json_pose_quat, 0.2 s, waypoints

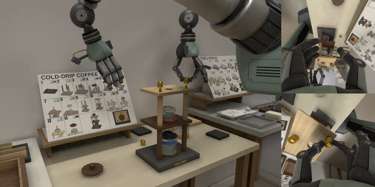R 353 -12 353, 0 0 -100, -95 -31 0, 18, tips 0 -19 144, 23 78 145, 0 17 146, -23 78 145. L 520 265 361, -14 -35 -93, 93 -37 0, 50, tips 0 35 145, 23 -33 146, 0 -33 147, -23 -33 147. Base. Camera -13 815 466, 58 -79 -20, -81 -59 -1
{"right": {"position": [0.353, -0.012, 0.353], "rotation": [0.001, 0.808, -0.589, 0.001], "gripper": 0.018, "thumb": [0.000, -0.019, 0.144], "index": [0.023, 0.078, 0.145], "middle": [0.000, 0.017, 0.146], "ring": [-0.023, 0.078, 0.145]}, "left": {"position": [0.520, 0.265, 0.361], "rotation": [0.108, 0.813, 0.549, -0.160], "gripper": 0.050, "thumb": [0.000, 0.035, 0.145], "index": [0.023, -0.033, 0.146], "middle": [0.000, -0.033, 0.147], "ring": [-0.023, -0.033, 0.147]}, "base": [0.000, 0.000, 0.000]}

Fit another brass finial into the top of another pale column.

{"right": {"position": [0.352, -0.011, 0.349], "gripper": 0.003, "thumb": [0.000, -0.011, 0.142], "index": [0.023, 0.079, 0.144], "middle": [0.000, 0.004, 0.141], "ring": [-0.023, 0.078, 0.146]}, "left": {"position": [0.521, 0.265, 0.361], "thumb": [0.000, 0.034, 0.145]}}
